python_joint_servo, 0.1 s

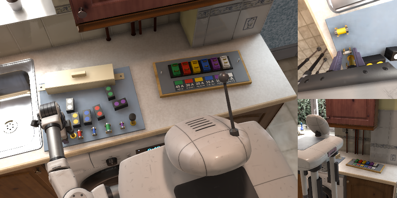R joints -101 105 92 102 75 84 -86, 570 381 30, 1 -1 -100, 100 -7 1, 33. Torso joints 617. Base. Camera -58 200 1252, 49 -14 -86, -30 -95 -1
arm.servo_j([-1.763, 1.830, 1.612, 1.779, 1.317, 1.465, -1.502])
arm.gripper.move(0.033)
torso.move(0.617)
base.move(0.000, 0.000, 0.000)

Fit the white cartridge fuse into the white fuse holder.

arm.gripper.move(0.019)
